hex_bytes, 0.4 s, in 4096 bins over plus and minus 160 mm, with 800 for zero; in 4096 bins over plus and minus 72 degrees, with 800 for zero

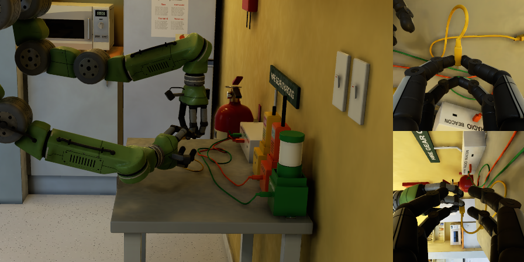R -10 454 1579, 53 1 85, -1 100 0, 28, tips 18 -22 147, 18 22 147, -18 22 147, -18 -22 147. L 4 455 1685, 0 100 1, -43 -1 90, 3, tips 19 8 145, 18 -11 145, -18 -4 145, -18 5 145. Base. Camera 552, 1 26 97, 100 -3 0

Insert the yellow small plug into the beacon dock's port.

5E880684C800800800C7A8008008008008008008008008008008008007BE6017AE8087FBA7BFFF800800800800800800800800800800800800800800800
